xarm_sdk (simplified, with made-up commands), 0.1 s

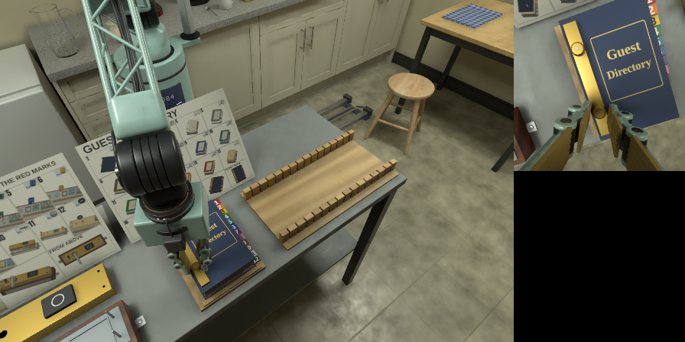R 953 -273 949, 0 0 -100, 45 89 0, 29. Base. Camera 1310 -313 1618, -56 36 -74, 57 82 -4
arm.set_servo_cartesian([952.9, -272.8, 948.9, -179.8, 0.1, 153.4])
arm.set_gripper_position(139)
base.move(0.0, 0.0, 0.0)

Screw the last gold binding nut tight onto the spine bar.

arm.set_servo_cartesian([952.9, -272.8, 948.7, -179.8, 0.1, 153.0])
arm.set_gripper_position(0)
base.move(0.0, 0.2, 0.0)
